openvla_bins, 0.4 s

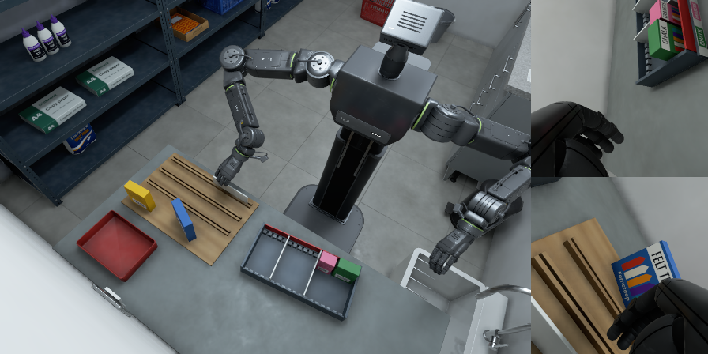R -141 12 1204, -30 41 86, -52 69 -51, 17, tips 12 24 104, 17 54 105, 4 54 106, -11 55 102, -23 56 92. L 529 256 961, 9 89 45, 94 -22 25, 65, tips 12 0 105, 18 -78 105, 3 -78 106, -10 -78 102, -23 -79 90. Base. Camera 1121, 6 -56 -83

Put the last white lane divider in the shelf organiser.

125 130 132 128 128 128 55 128 128 128 128 128 128 128 128 128 128 128 128 128 128 128 128 128 128 128 128 128 205 128 128 128 128 128 128 128 128 128 128 128 128 128 128 128 128 128 128
